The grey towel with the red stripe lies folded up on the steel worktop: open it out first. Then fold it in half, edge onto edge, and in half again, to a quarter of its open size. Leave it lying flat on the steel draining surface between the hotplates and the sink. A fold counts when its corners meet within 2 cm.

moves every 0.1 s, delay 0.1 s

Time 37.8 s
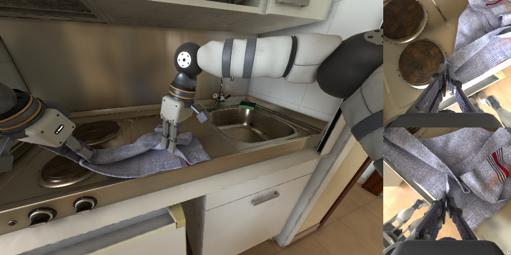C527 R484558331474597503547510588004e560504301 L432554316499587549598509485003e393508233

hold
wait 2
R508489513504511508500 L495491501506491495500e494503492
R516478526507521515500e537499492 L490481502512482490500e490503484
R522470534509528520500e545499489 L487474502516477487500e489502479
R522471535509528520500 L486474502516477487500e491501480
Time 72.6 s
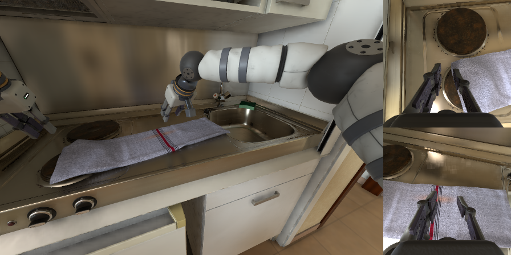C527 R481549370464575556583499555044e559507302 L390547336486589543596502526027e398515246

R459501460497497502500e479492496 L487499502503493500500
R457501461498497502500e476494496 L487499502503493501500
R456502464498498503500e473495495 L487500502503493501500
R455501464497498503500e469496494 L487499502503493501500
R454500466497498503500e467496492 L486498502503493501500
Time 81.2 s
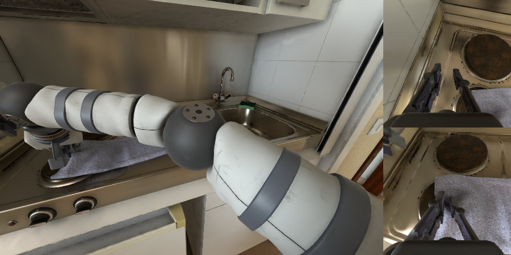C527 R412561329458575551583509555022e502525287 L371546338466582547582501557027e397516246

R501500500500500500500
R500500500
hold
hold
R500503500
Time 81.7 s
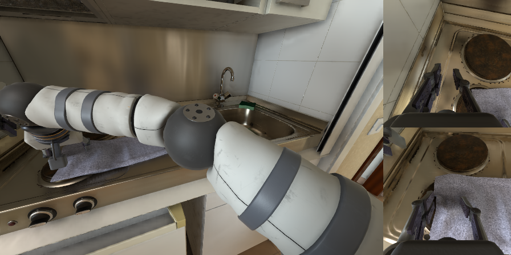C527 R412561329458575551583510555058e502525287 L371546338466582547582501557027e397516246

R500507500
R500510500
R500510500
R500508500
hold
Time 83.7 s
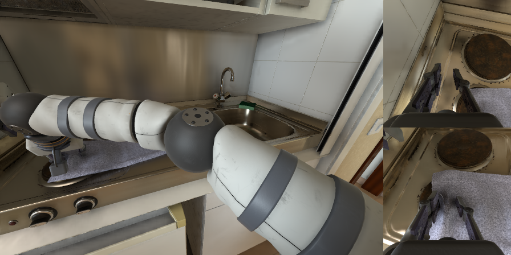C527 R411565329457575550583511555038e502527288 L371547339467582547582501557027e398516247

R509506508498501496490
R508506507499501497500
R509506508498501498490
R509505508497500500500
R509505508497500501500
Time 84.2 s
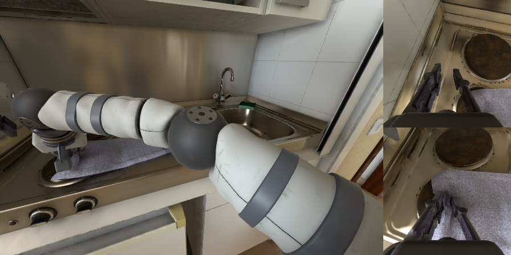C527 R413565329457578546582513555015e504527290 L371547339467582547582501557027e398516247

R507505507498500501500
R504505505498501500493
R503504504499501499493
R502504503500501498495
R502504503501500498495
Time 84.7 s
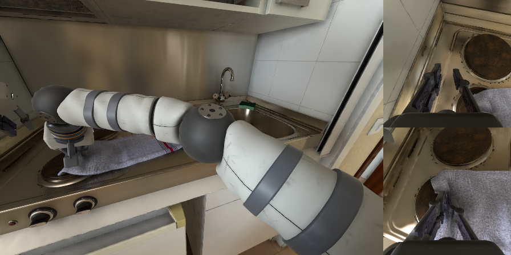C527 R414565331454578542582519554010e507527293 L371546338466582547582501557027e397516247

hold
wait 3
R502502502
R502497502
R503489500
R503476497e500490497
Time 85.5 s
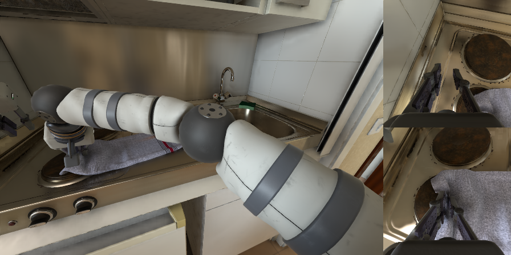C527 R415565331455579543582517554008e506527292 L371547338466582547582501557027e397516246

R503468496e500486495
R503476498e499490496
hold
hold
hold
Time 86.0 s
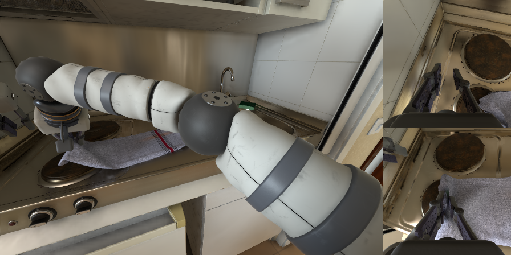C527 R416555330455579543582517554008e506522291 L371547339466582547582501557027e397516246

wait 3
R500501500
hold
R500501500
hold
hold
R497482498503500503500
R495463497507500505500
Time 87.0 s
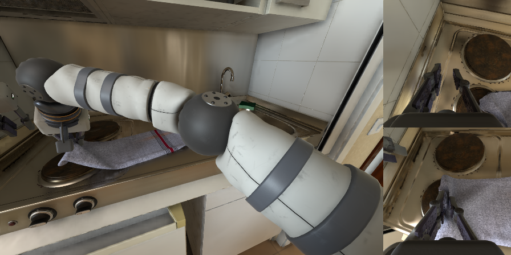C527 R416555330455579543582517554008e507522291 L371547339466582547582501557027e397516246

R494451496509500506500
R496452497509500506500
R501453501508500508500e510482499
R510455507506501508500e517485506
R525466518499502509500
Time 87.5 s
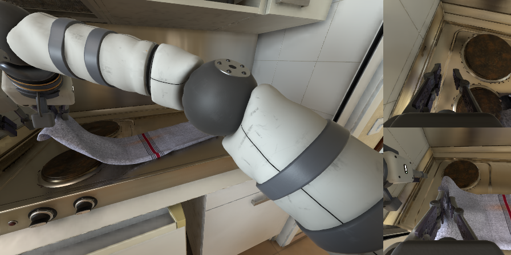C527 R415532329448567553580518557008e509513288 L371547339467582547582501557027e398516246

R538478527493503509500
R546489532489504508500
R548494533488504508500e544505526
R549497531488503509500e547512525
R550501531488502510500e549518524
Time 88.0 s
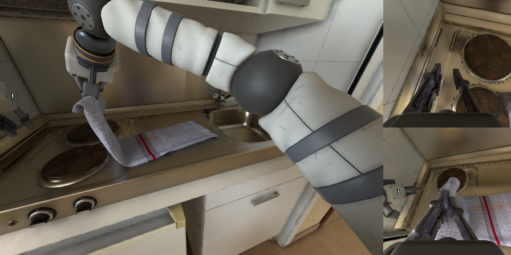C527 R434522342441564548580536548008e527510298 L371546338467582547582501557027e398515246

R551502530489501511500e551519520
R551508530489500511500e549523517
R549512529490499512500e550526513
R548514528490499511500e545528509
R546517526491499510500e539527506
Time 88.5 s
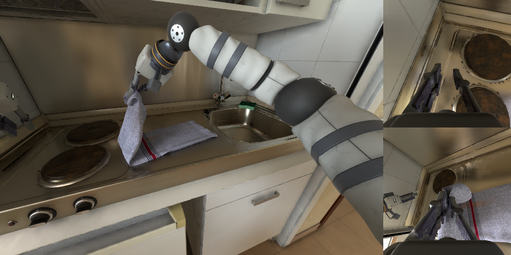C527 R459525356429559538570559540008e552520308 L371547338467582547582501557027e398516246

R542519524492499508500e532526503
R539522522493499507500e529524500
R537524521494500506500e525523499
R536525520494500506500e522522498
R536527520494500506500e519522498
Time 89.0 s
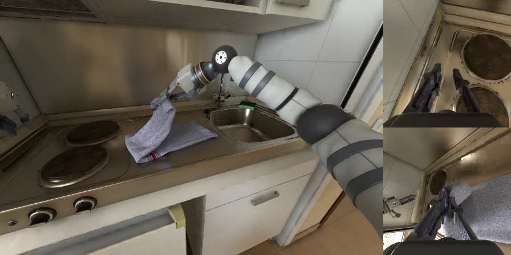C527 R479535368421553530561572533008e568532309 L371546339466582547582501557027e397515246

R535526520494499506500e516521497
R533524519495499505500
R522518513496500503500
hold
hold
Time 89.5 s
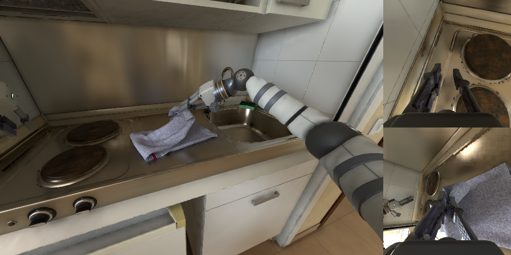C527 R493545376416549525555579528008e575541308 L371546338466582547582501557027e397516246

R499500499500500500500
hold
hold
hold
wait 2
R511510508502502501500
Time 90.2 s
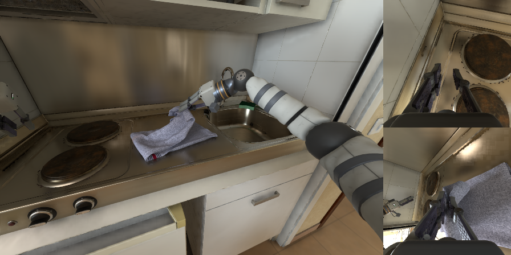C527 R493545376417549525555579528008e575542308 L371546338466582547582501557027e397516246

R522519514504504502500
R527527517504504503500
R523526513503503502500
R517526509501501500500
R514526506499499498500e500512499
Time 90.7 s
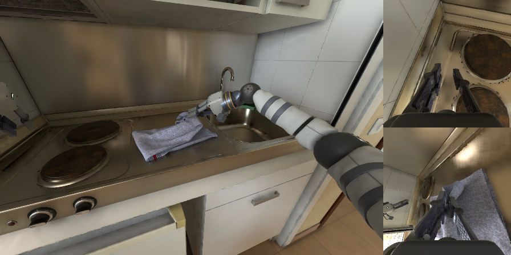C527 R503555381417545531554579529008e581547306 L371546338466582547582501557027e397516246

R512524503498495496500
R510521500497494495500
R506512499498495496500
hold
hold
